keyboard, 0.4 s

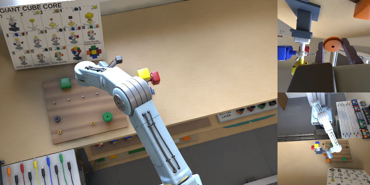R 0 1225 604, 71 64 28, -57 29 77, 43. Base. Camera 1336, 6 92 40, 100 -6 0

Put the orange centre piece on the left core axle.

> a6 r30 s63 i13 e6 l24 x14
